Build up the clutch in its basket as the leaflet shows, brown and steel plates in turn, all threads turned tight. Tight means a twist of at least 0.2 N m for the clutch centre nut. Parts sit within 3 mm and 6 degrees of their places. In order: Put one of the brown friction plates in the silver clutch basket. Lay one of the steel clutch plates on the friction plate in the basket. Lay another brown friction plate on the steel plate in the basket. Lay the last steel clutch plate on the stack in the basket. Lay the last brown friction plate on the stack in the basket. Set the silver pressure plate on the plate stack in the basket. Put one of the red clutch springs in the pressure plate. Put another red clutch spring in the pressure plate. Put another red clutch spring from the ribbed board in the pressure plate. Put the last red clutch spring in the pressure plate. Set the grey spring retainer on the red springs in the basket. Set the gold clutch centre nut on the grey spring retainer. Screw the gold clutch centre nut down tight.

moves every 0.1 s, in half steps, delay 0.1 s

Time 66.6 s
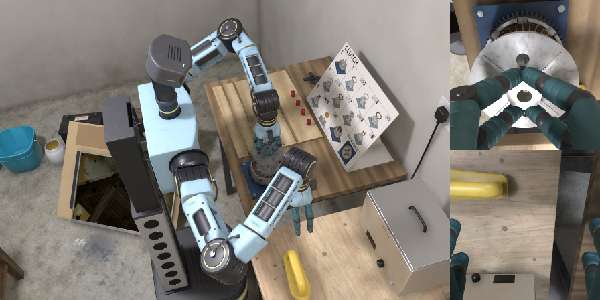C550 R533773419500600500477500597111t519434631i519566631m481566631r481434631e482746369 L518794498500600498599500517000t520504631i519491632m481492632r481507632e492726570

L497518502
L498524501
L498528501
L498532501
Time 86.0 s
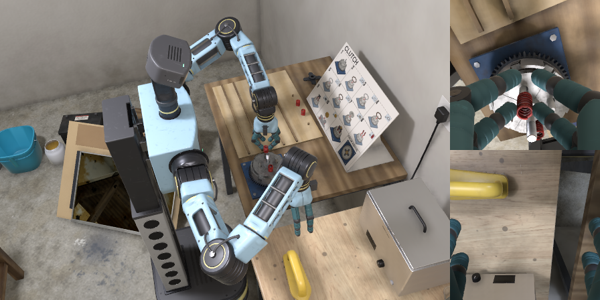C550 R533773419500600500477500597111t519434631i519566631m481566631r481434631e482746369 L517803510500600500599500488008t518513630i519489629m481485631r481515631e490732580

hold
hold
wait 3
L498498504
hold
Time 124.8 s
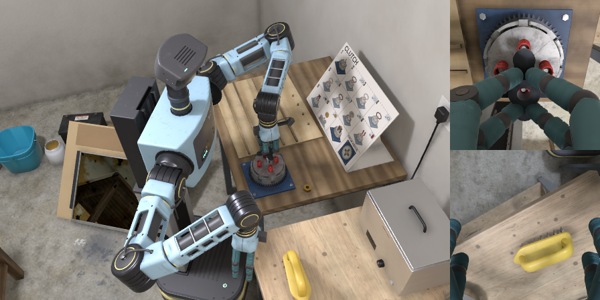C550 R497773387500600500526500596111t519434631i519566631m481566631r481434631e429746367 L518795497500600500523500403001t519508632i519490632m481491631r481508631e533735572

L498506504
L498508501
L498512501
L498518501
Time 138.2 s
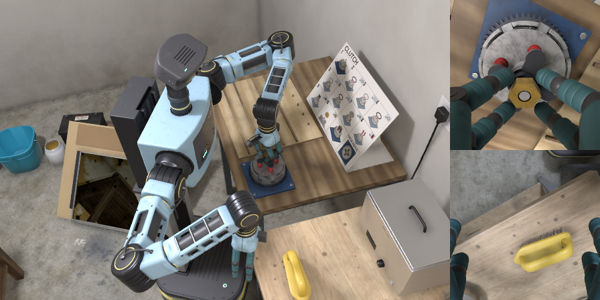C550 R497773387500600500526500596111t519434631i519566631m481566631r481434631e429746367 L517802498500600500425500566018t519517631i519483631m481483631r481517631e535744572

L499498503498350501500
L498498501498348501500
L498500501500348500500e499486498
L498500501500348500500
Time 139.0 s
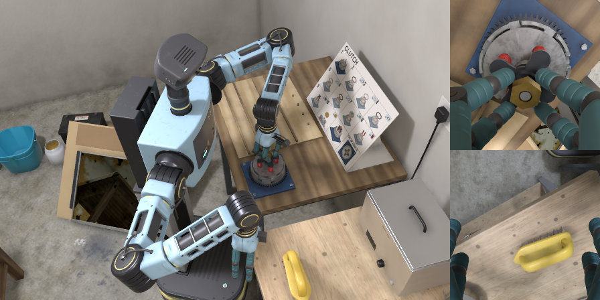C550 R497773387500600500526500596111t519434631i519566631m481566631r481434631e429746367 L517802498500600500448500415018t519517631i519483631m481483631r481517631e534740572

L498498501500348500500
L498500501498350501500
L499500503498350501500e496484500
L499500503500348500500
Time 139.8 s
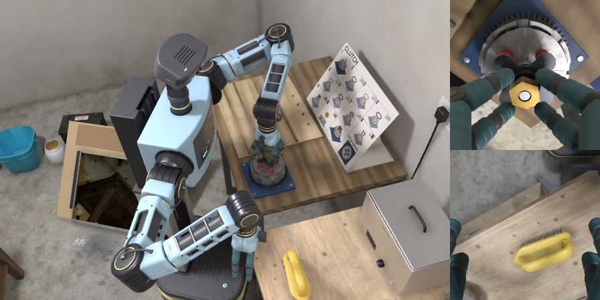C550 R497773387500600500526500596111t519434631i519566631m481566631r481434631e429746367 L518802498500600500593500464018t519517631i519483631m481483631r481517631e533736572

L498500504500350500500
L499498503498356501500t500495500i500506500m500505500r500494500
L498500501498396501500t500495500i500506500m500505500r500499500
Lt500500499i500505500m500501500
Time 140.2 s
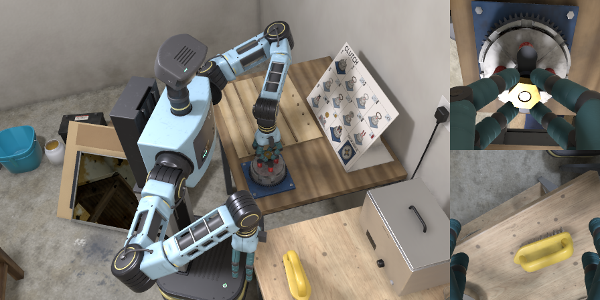C550 R497773387500600500526500596111t519434631i519566631m481566631r481434631e429746367 L518802498500600499591500542006t519511631i519489631m481488631r481512631e532734572

Lt500501500i500506500m500499500
L499500503500494500500t500497499i500504498m500504498r500494498
Lt500494498i500505497m500507497r500492497
Li500505496m500508497r500492497
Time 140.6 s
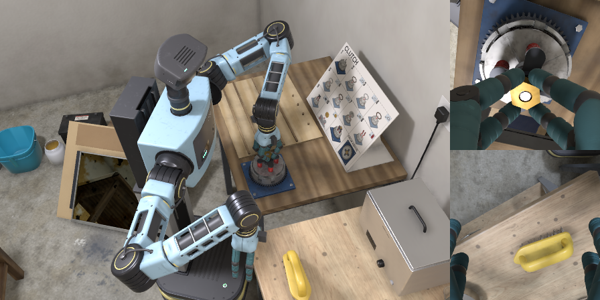C550 R497773387500600500526500596111t519434631i519566631m481566631r481434631e429746367 L517802498500600499587500550000t519508630i519492631m481490630r481510631e532733572

L499498503t500498499i500504498m500504499r500495498
L498498501500528500500e500494500
L498498501500574500500
L498498501500616500500
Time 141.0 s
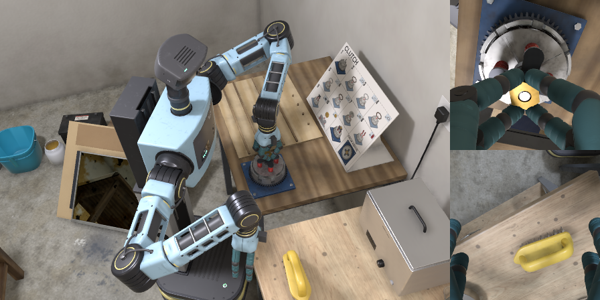C550 R497773387500600500526500596111t519434631i519566631m481566631r481434631e429746367 L517802498500600499593500537000t519507630i519492631m481492630r481508630e532733572

L499498503500640500500t500498500i500505498m500503499
L499498503499648498500i500506497m500504498r500495498
L498498504499650498500t500497499r500494498e502512499
L497498502499652498500i500507497m500505498
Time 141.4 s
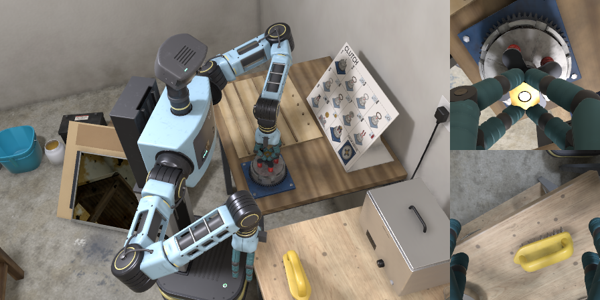C550 R497773387500600500526500596111t519434631i519566631m481566631r481434631e429746367 L518802498500600499590500457000t519507630i519492630m481492630r481508630e533736572

L498498504499652498500
L499498503499652498500
L499498503499652498500r500494497e503514501
L499500503499652498500
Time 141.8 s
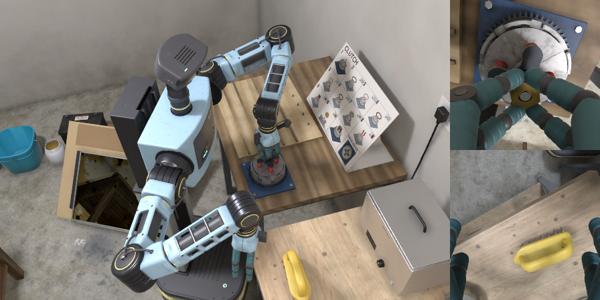C550 R497773387500600500526500596111t519434631i519566631m481566631r481434631e429746367 L517802498500600499525500403000t519507630i519492630m481493630r481508630e534739572

L499500503499652498500
L499498503499652498500e501508497
L498498501499652498500
L498498501499652498500
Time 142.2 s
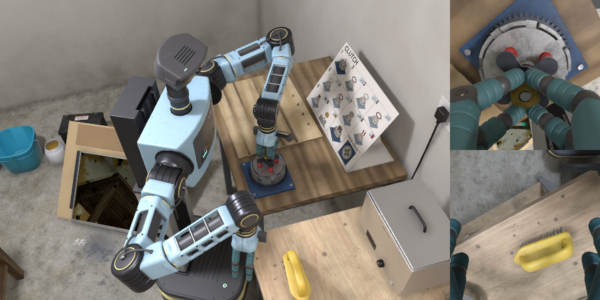C550 R497773387500600500526500596111t519434631i519566631m481566631r481434631e429746367 L518802498500600499451499413000t519507630i519492630m481493630r481508630e534740573

L498498504499652498500
L498498504499652498500e500508500
L498500504501652497500
L498498501502652499500
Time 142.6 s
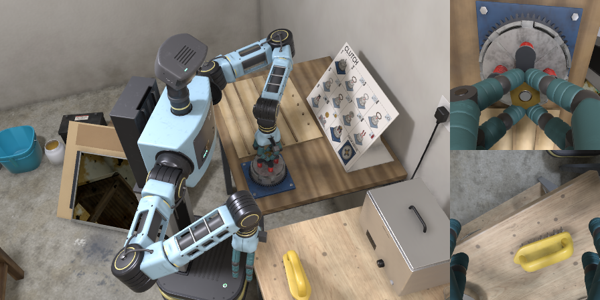C550 R497773387500600500526500596111t519434631i519566631m481566631r481434631e429746367 L518802498500600499402500482000t519507630i519492630m481493630r481508630e534742573

L499498503500652500500
L499498503500652500500
L498500504500652500500e501508502
L498500504499652498500
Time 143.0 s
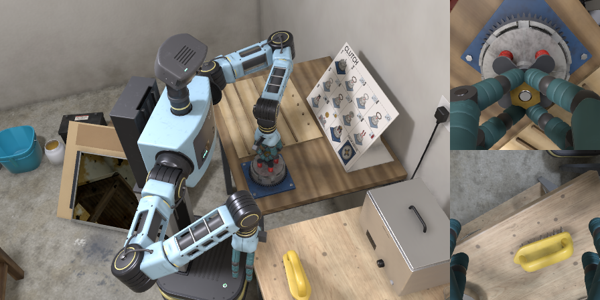C550 R497773387500600500526500596111t519434631i519566631m481566631r481434631e429746367 L517802498500600500431500572000t519507630i519492630m481493630r481508630e535744572

L498498504499652498500
L499498503500628500500t500499499i500505497m500503498r500495498
L499498503500584500500t500504500i500499499m500498500r500501499
Lt500509501i500493500m500492501r500507501
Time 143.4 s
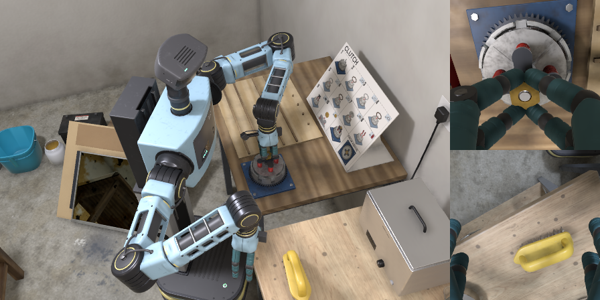C550 R497773387500600500526500596111t519434631i519566631m481566631r481434631e429746367 L517802498500600499493501600000t519507630i519492630m481493629r481508630e535746573

L499498503500510500500t499510502i500492501m500490502r500509501
L498500501500470500500i500492501m500491502
L498500501500422500500i500496501m500495501e499490498
L497500502500382500500t500501500m500498500
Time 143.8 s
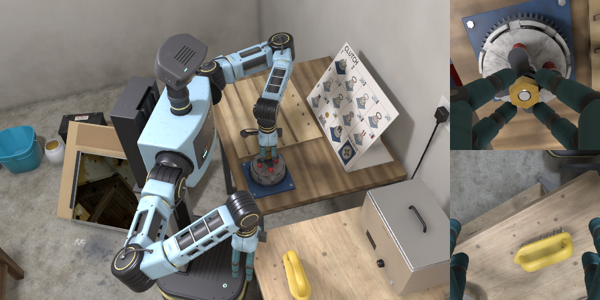C550 R497773387500600500526500596111t519434631i519566631m481566631r481434631e429746367 L518802498500600500487500599018t518517631i519483631m481483631r481517631e535746572

L498498504500360500500
L498498504500352500500
L499500503500350500500e499488503
L498500501498348501500
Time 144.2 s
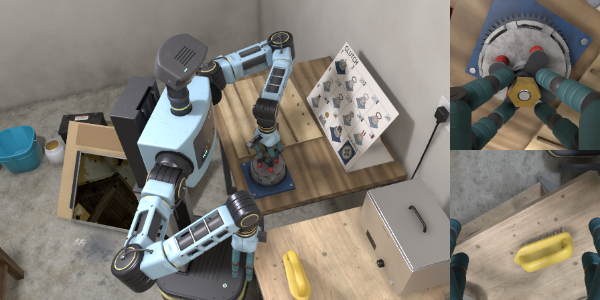C550 R497773387500600500526500596111t519434631i519566631m481566631r481434631e429746367 L517802498500600500425500566019t518517631i519483631m481483631r481517631e535744572

L498500501498348501500
L498500501500348500500e499486503
L499498503500350500500
L499498503500350500500
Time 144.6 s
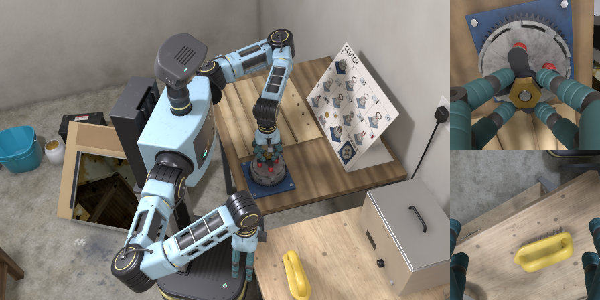C550 R497773387500600500526500596111t519434631i519566631m481566631r481434631e429746367 L517802498500600500403500475019t518517631i519483631m481483631r481517631e534742572

L499498503500348500500
L498500504498348501500e496486500
L497500502498348501500
L497500502500350500500
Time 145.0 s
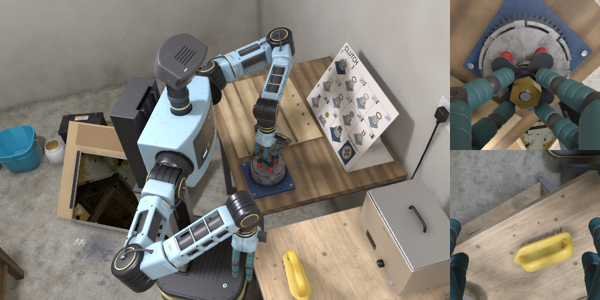C550 R497773387500600500526500596111t519434631i519566631m481566631r481434631e429746367 L518802498500600499457499410019t518517631i519483631m481483631r481517631e534740573

L498500501501350502500
L499498503501348502500
L499498503500348500500e497484499
L499498503500348500500
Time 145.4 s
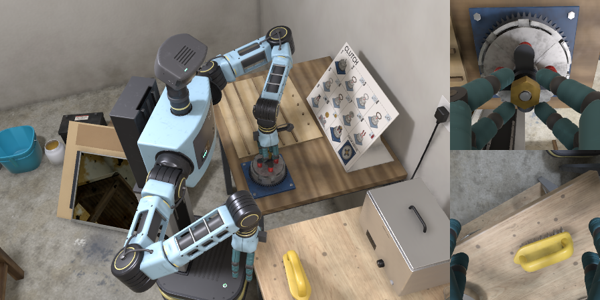C550 R497773387500600500526500596111t519434631i519566631m481566631r481434631e429746367 L518802498500600500542500409019t518517631i519483631m481483631r481517631e534738572

L498500501500350500500
L498500501500350500500e497484499
L498500501500348500500
L498500504500348500500t500495500i500506500m500505500r500495500
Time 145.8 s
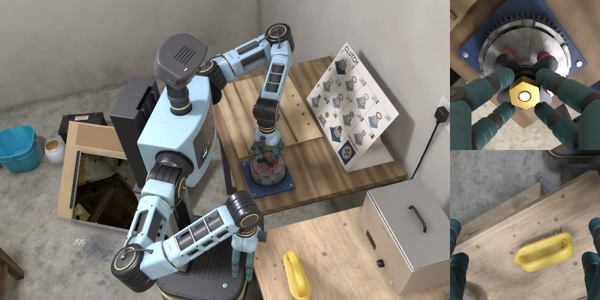C550 R497773387500600500526500596111t519434631i519566631m481566631r481434631e429746367 L518802498500600500596500473019t518517631i519483631m481483631r481517631e533735572

L497498502498348501500e494482499
L498500504498376501500t500495500i500506500m500505500r500495500
L499500503498422501500t500495500i500506500m500505500r500495500
L499500503500464500500t500500499i500506500m500501500r500495500
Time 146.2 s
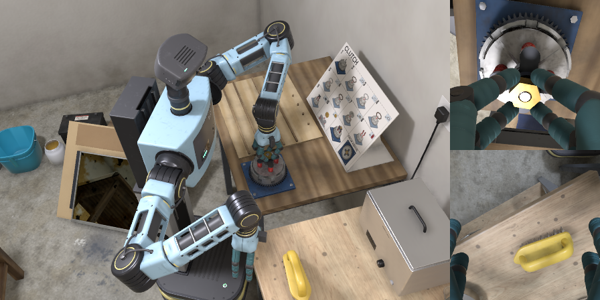C550 R497773387500600500526500596111t519434631i519566631m481566631r481434631e429746367 L517802498500600499591500541008t518512631i519489631m481487631r481513631e533733572

Lt500502500i500506500m500499500r500495500
Lt500499500i500503499m500502500r500499500
Lt500494498i500507496m500508497r500494497
L498500501500508500500t500492498i500509495m500510496r500493496
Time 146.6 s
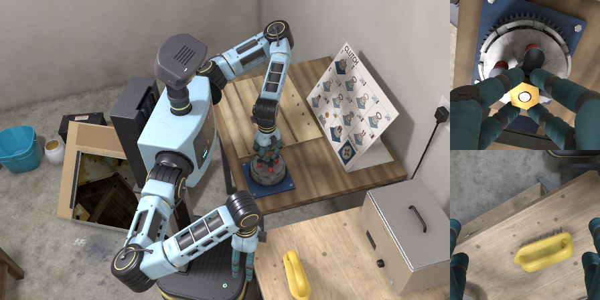C550 R497773387500600500526500596111t519434631i519566631m481566631r481434631e429746367 L517802498500600500587500549002t518510631i519492632m481490631r481509631e532733572

L498500501500548500500
L499498503500596500500t500497499
L499498503500630500500m500505498
L499498503500646500500e503512501
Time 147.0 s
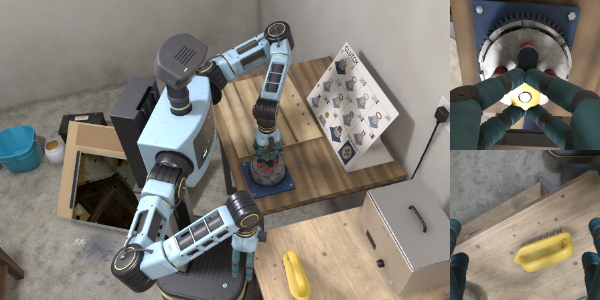C550 R497773387500600500526500596111t519434631i519566631m481566631r481434631e429746367 L517802498500600500600500509000t519507630i519493631m481492630r481508630e533735572

L499498503500650500500
L498498501499652498500
L498498501499652498500
L499498503499652498500
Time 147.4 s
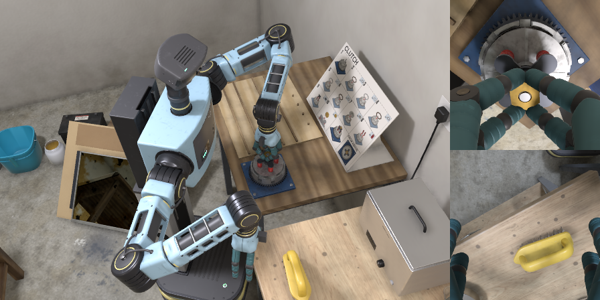C550 R497773387500600500526500596111t519434631i519566631m481566631r481434631e429746367 L517803498500600500571500430000t519507630i519493631m481493630r481508630e534737572

L498498501499652498500e502510503
L498498501499652498500
L499498503500652500500
L498498504500652500500
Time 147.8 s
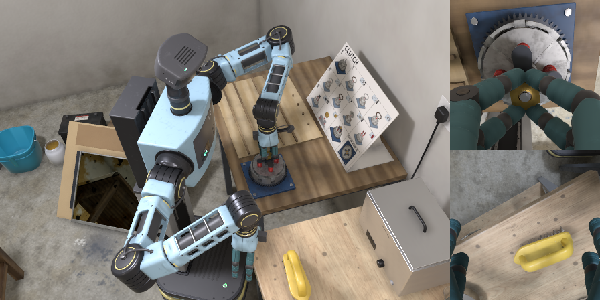C550 R497773387500600500526500596111t519434631i519566631m481566631r481434631e429746367 L518803498500600499503499400000t519507630i519493631m481493630r481508630e534739572

L497498502500652500500e502510503
L497498502499652498500
L497498502499652498500
L498498504499652498500
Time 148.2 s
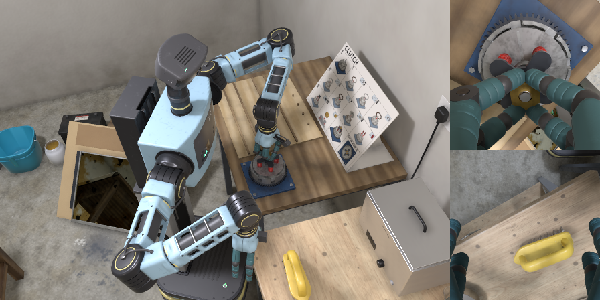C550 R497773387500600500526500596111t519434631i519566631m481566631r481434631e429746367 L518803498500600500418500442000t519507630i519493631m481493630r481509630e534741572

L498498504500652500500e501508502
L498498504500652500500
L498498504500652500500
L498498504499652498500
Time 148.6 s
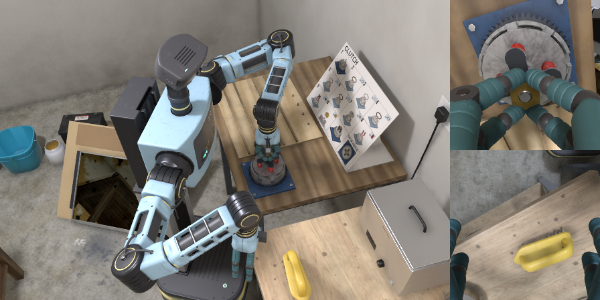C550 R497773387500600500526500596111t519434631i519566631m481566631r481434631e429746367 L518803498500600500403500526000t519507630i519493631m481493630r481508630e535743572

L498498504499652498500e501508497
L498498504499652498500
L499498503500652500500
L499498503500644500500i500507497
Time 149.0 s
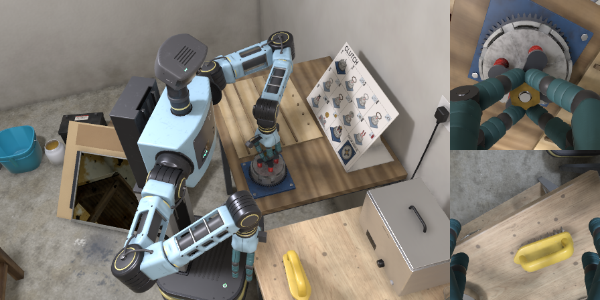C550 R497773387500600500526500596111t519434631i519566631m481566631r481434631e429746367 L517803498500600499458500591000t519507630i519493631m481493630r481508630e535745573

L499498503500606500500t500501500i500503498m500501499r500498499
L499498503499560498500t500506501i500496500m500495501r500504501e499496498
L499498503500522500500t500509501i500491500m500491501r500508501
L499498503500492500500t500509501i500491500m500490501r500508501
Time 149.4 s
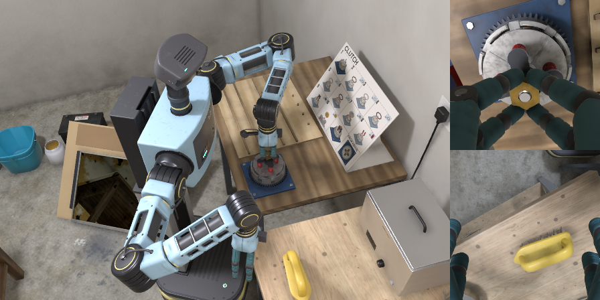C550 R497773387500600500526500596111t519434631i519566631m481566631r481434631e429746367 L518803498500600499503501600007t519512631i519489631m481489630r481512631e535745573

L498500501500446500500i500492500m500493501
L498500501500400500500t500502500i500497500
L497500502500368500500m500499500
L498498504500354500500e498490501
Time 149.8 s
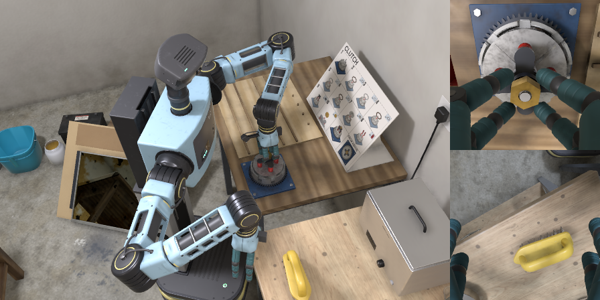C550 R497773387500600500526500596111t519434631i519566631m481566631r481434631e429746367 L518803498500600500459500591019t519517631i519482631m481483631r481517631e535745572

L498498504500352500500
L499498503500350500500
L499500503498350501500
L499500503498348501500e497486502
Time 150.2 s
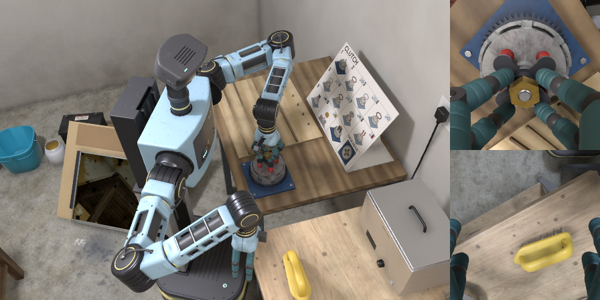C550 R497773387500600500526500596111t519434631i519566631m481566631r481434631e429746367 L517802498500600500408500539019t519517631i519482631m481483631r481517631e535744572

L499500503498348501500
L497498502500348500500
L497498502500348500500
L498500501500350500500
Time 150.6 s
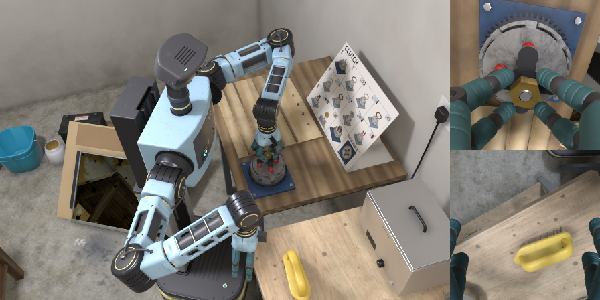C550 R497773387500600500526500596111t519434631i519566631m481566631r481434631e429746367 L517802498500600500411500454019t519517631i519482631m481483631r481517631e534742573

L499500503500350500500e498486501
L499500503500350500500
L498498501498348501500
L497500502498348501500
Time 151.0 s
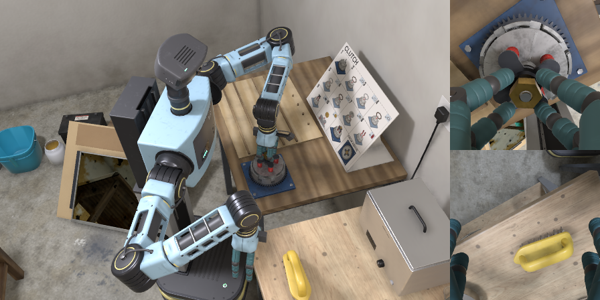C550 R497773387500600500526500596111t519434631i519566631m481566631r481434631e429746367 L518803498500600500488500401019t519517631i519482631m481483631r481517631e534739572

L497500502499348503500e496486498
L499500503501348502500
L499498503501348502500
L499498503500350500500
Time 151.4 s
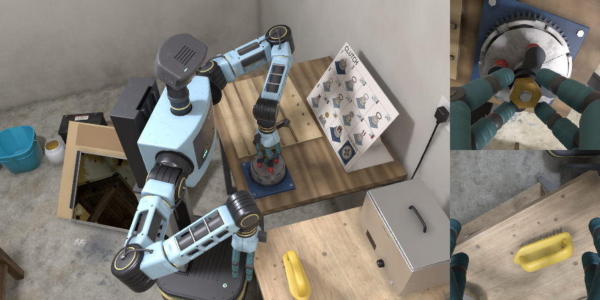C550 R497773387500600500526500596111t519434631i519566631m481566631r481434631e429746367 L517803498500600500569500428019t519517631i519482631m481483631r481517631e534737572

L498498501500350500500e497484499
L498500501500350500500t500495500i500505500m500504500r500495500
L498500501501348502500
L498500501500356500500t500495500i500505500m500504500r500495500e497484499
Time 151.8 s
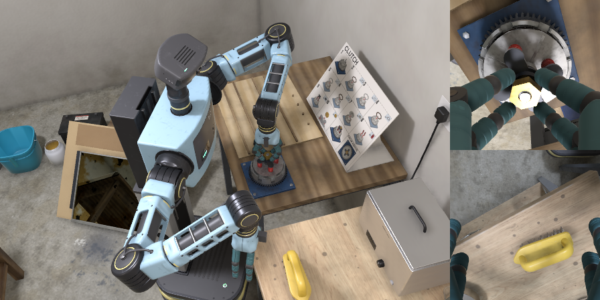C550 R497773387500600500526500596111t519434631i519566631m481566631r481434631e429746367 L517803498500600500600500495014t519515631i519485631m481484631r481515631e533736572

L499500503500396500500t500495500i500505500m500504500r500494500
Lt500501500i500505500m500504500r500495500
Lt500502500i500505500m500504500r500494500
Li500501500m500504500r500497500
